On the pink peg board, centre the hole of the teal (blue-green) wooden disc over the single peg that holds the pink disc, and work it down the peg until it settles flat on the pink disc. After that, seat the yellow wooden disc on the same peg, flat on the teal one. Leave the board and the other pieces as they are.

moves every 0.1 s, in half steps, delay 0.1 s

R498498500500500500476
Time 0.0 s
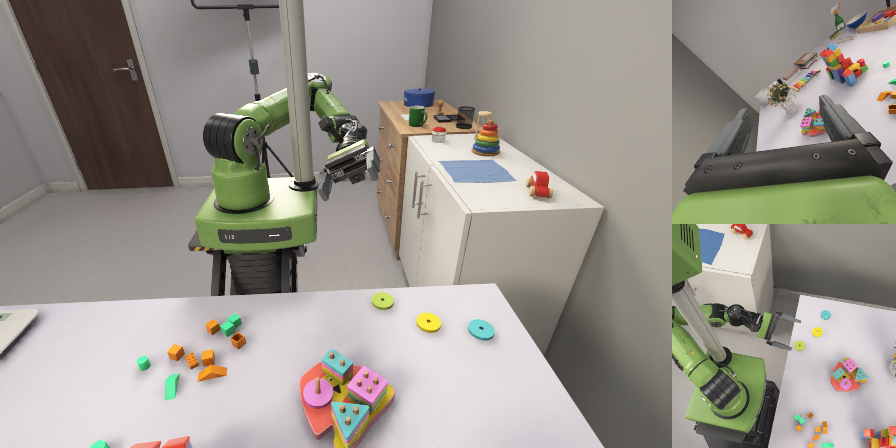C531 R506567400492507401411543511094e485544514

R499504512504504499500
R502514535512508501500
R505524565520514501500
R506530590528518502500
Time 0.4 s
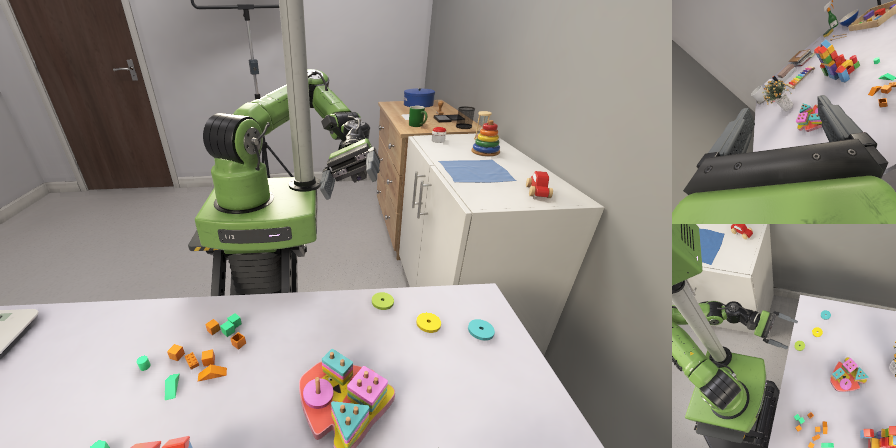C531 R507570405488512402411542517083e483542515

R505530602534520504500
R502528605536520506500e473442494
R502524607537518507500e478442487
R501518611537516507500
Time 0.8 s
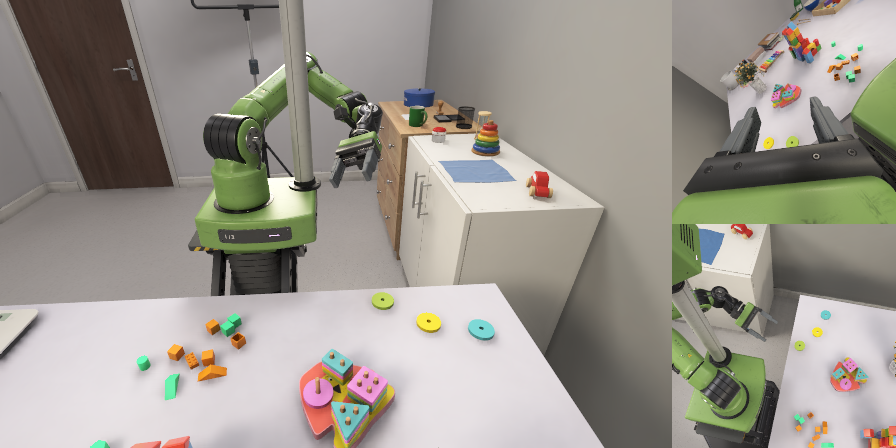C531 R508576427474534410413533537070e476530516

R496506612537514507500
R490496615537512507500
R481486615537508509500
R474478613537504509500
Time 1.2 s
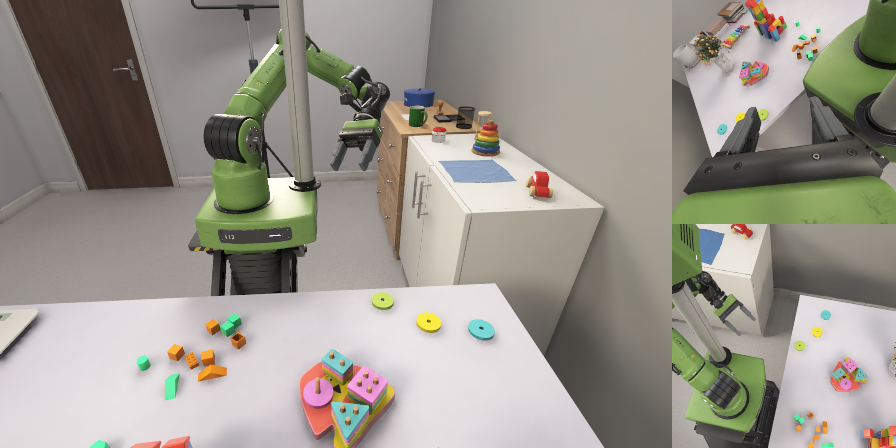C531 R507577451465555424416517551070e472516510

R461470606533500510500
R450464599531498509500
R438458590529494509500
R430452578527490508500
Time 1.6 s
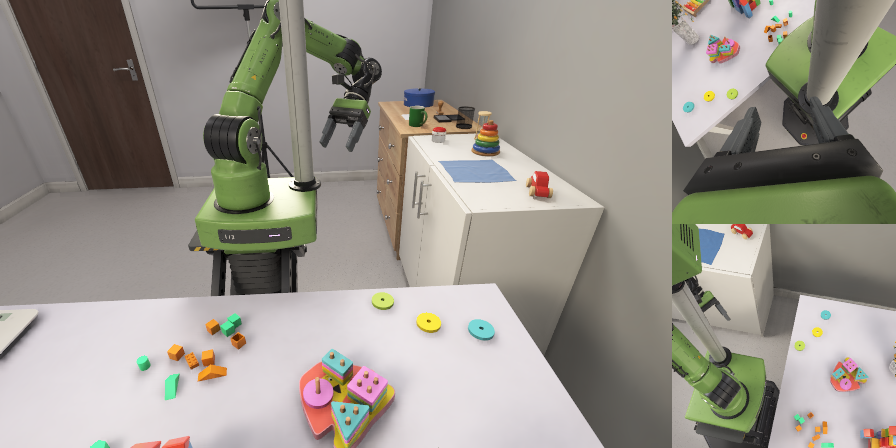C531 R499571474462569438415499552070e467500499

R421446566525486508500
R415442554523482505500
R411440539524480503500
R409436522522478501500
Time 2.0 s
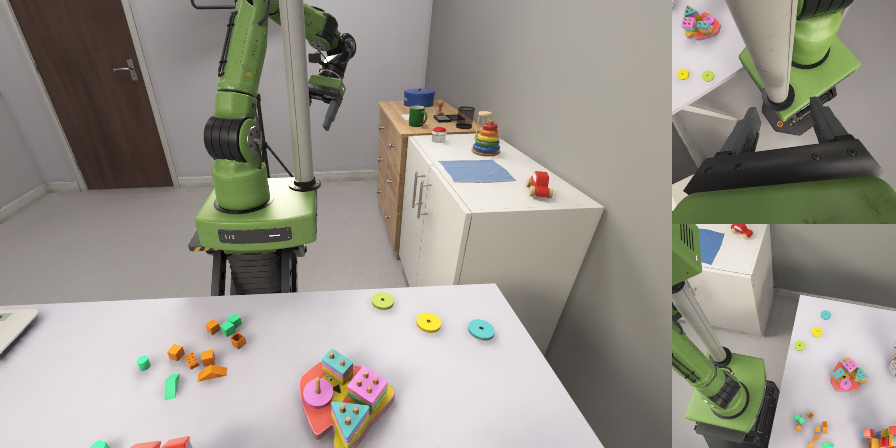C531 R482560488466577446409487540070e458487484

R409434503523476499500
R409436485525474498500
R419442471526476494500
R434448458525478491500
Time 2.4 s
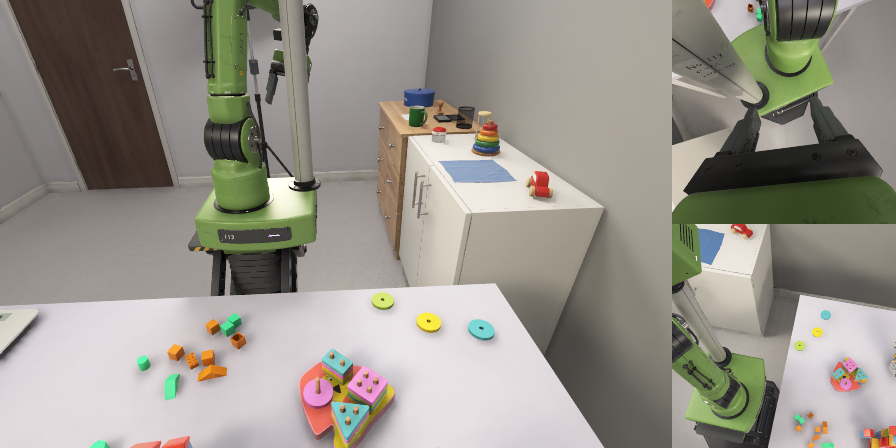C531 R463547488476586455403484519070e447478463

R446456448523480489500
R452464440526482487500
R458470433530482486500
R468478425532484485500
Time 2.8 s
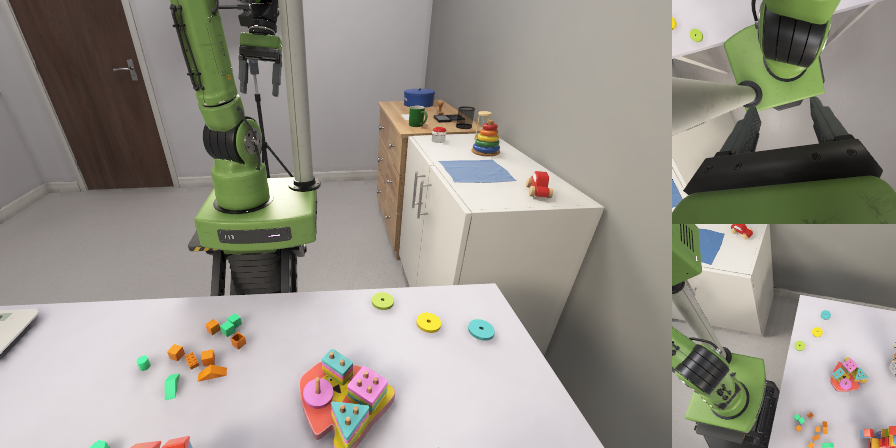C531 R452538477490595470400490502070e436478438

R481484424532488485500
R498490428534494485500e374568423
R517492434532500485500e353568480
R536494443526506486500e363548548
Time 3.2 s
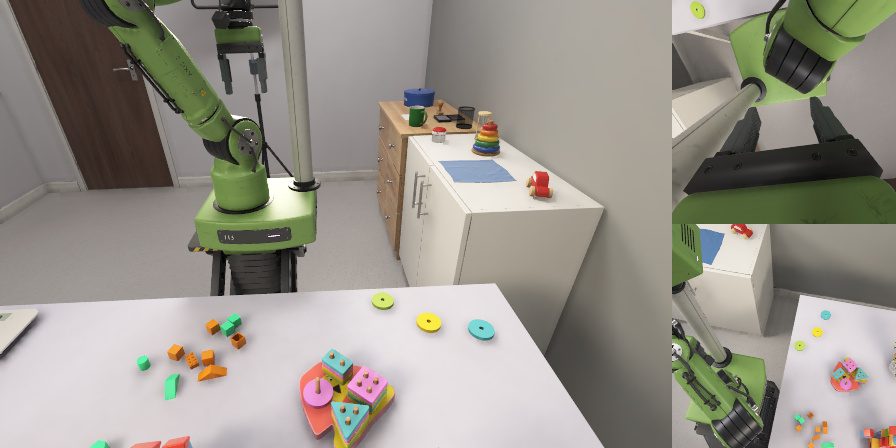C531 R450536462502600495400502494070e415489414

R550494452520508486500e401522588
R564498453514508485500e444500600
R581506445506508485500e488480598
R591520435497506487500e524464584
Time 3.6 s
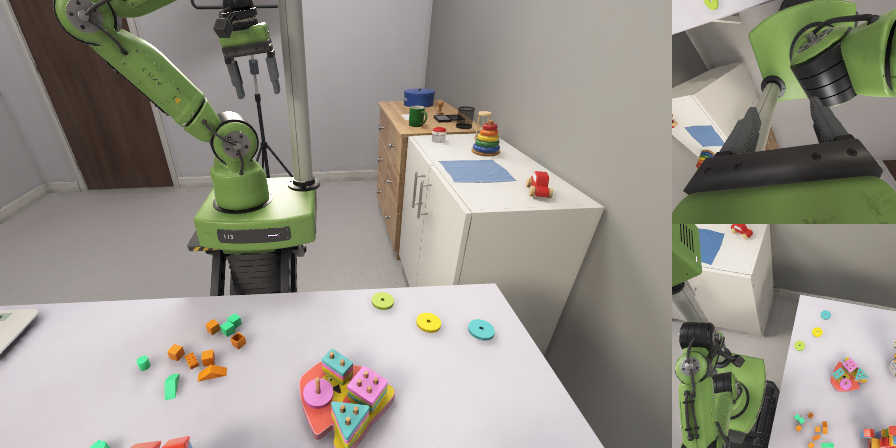C531 R461535451512599509401512500070e394495427

R592534431490502489500
R590546433485498492500
R585554436481496495500
R580560439476494497500
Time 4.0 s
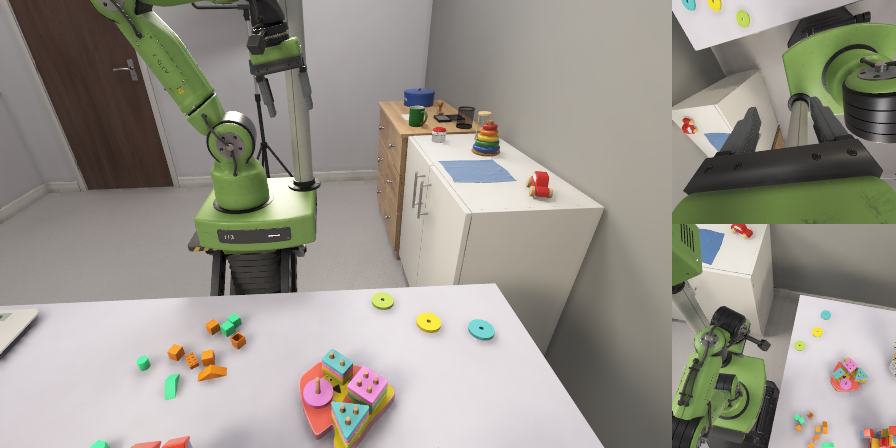C531 R480543437517598503402517499070e403486440

R576566440474492498500
R570572438473492500500
R568574438471492501500
R564576437469492501500
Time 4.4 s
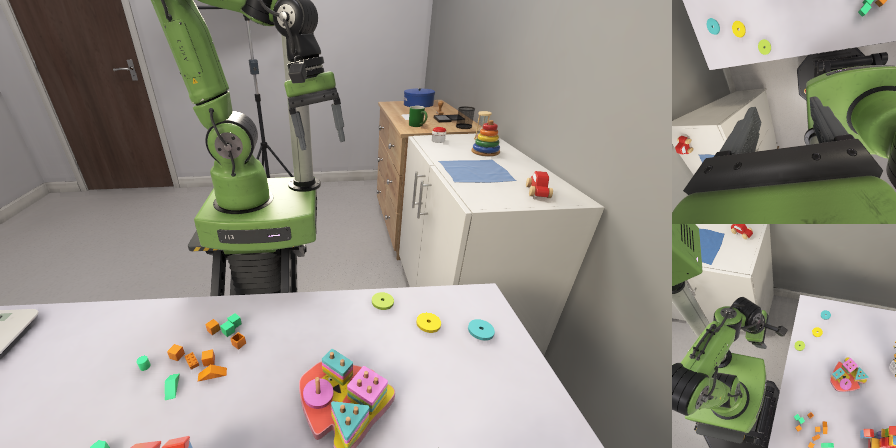C531 R496558424517598487402516490070e424478445

R560578436469490501500
R556576435469490501500
R550572434469492499500
R543564440472494498500
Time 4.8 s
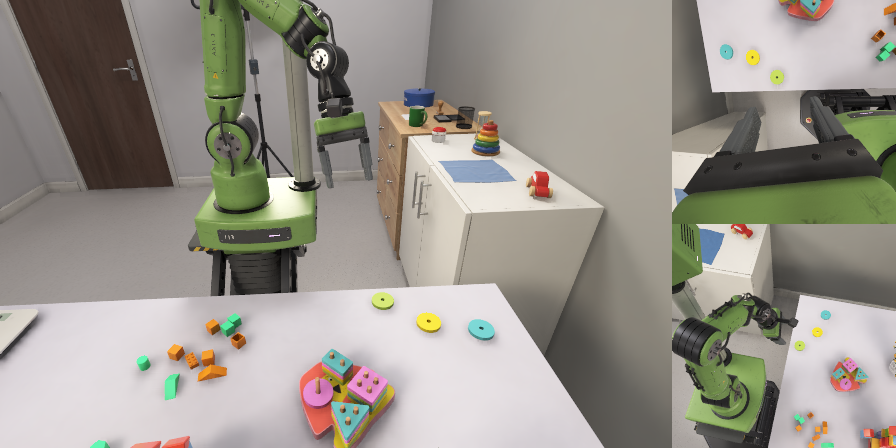C531 R509574411516593468403510480070e450477446

R530550451478496497500
R518532465484496498500e562520506
R508514481
R501504496
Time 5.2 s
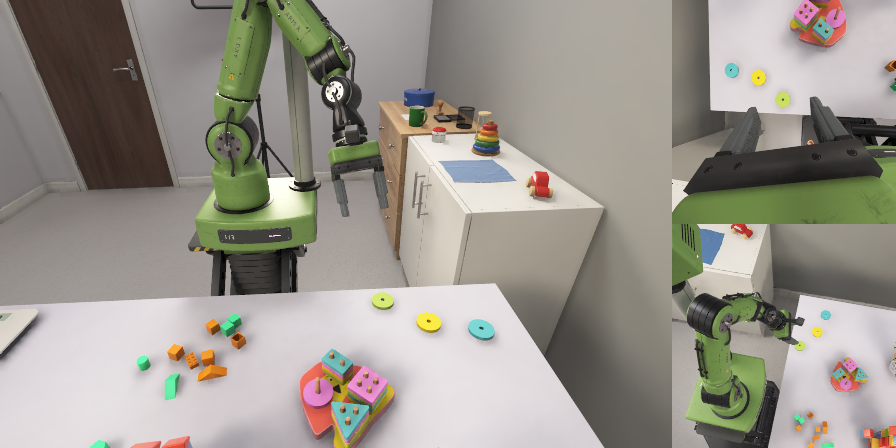C531 R515584402518588456403508476070e468481447

hold
hold
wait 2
R498496501
hold
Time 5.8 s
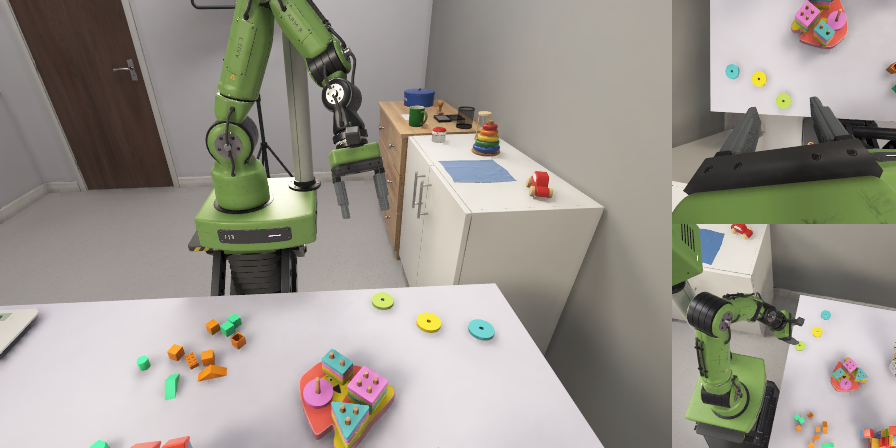C531 R516584401519587455403508476070e470482447

hold
hold
R512504493
R528514486498500500500
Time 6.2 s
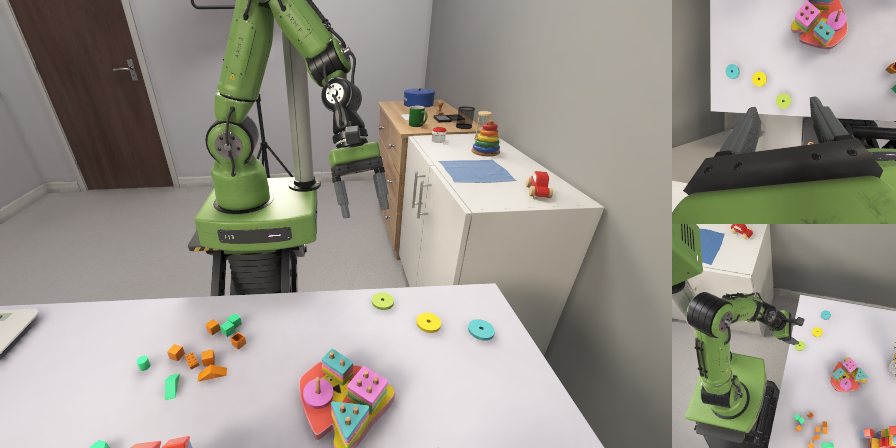C531 R516584401519587455403508476070e469482447

R549526476494500501500
R566532470492500500500
R578538465490500500500
R583542462488498499500
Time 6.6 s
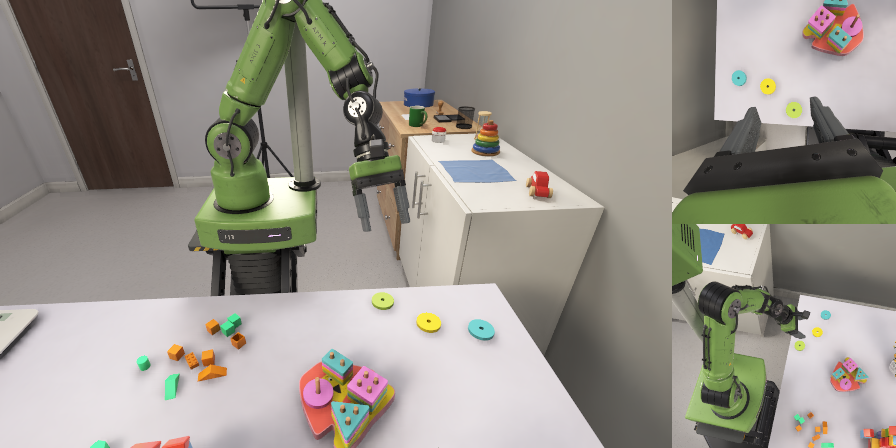C531 R528590396518586452403506475070e482488447

R588542459486498499500
R590542459486498499500
R588544459486498499500
R587546461484498498500
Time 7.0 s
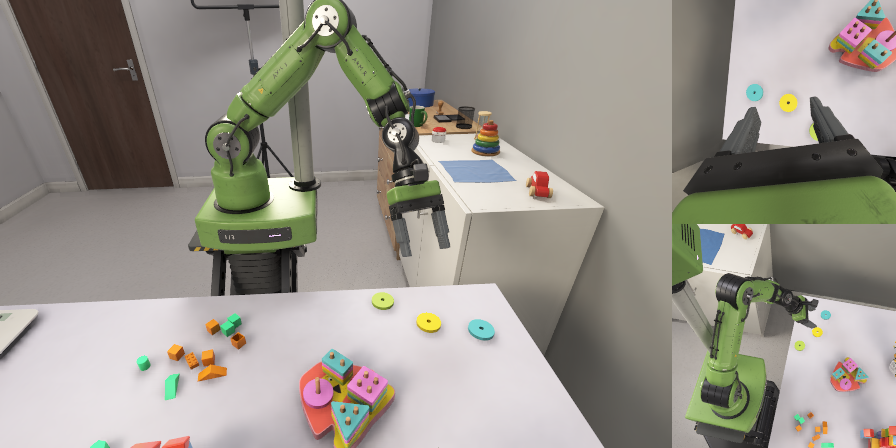C531 R547600387518581444404504474070e499502445

R585550460484498498500
R580554463486498499500
R574564466488498499500
R562568471490498498500
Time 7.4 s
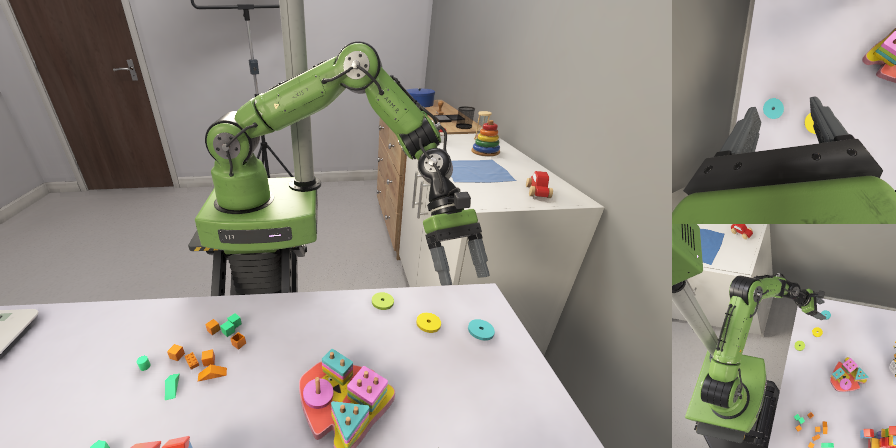C531 R564612379518575436404501473070e513522444

R541558481
R521540490
R507526497498500500500
R502516500
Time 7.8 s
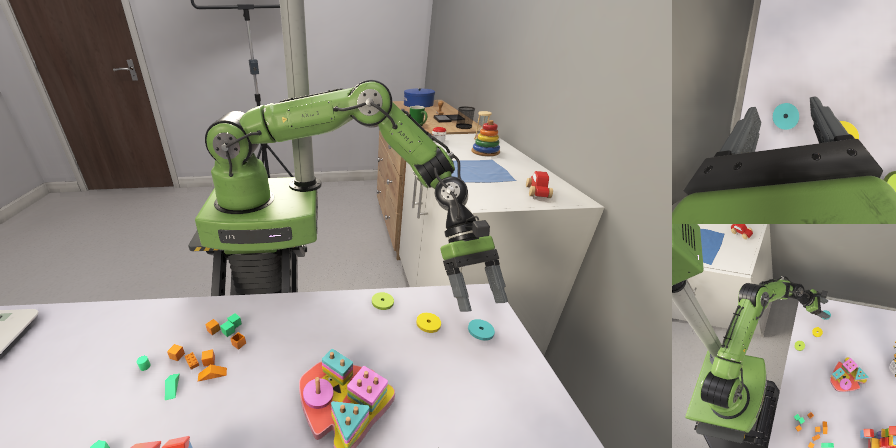C531 R572624375519573434404500473070e519539441

R500506502
R498500501
hold
hold
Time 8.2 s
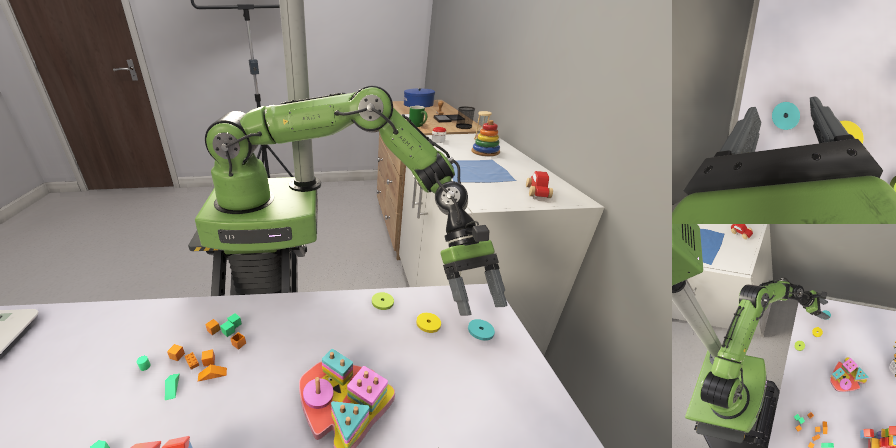C531 R572626375519573434404500473070e520542442

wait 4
R498496501
hold
hold
hold
R499512496
R502528490
R503538488
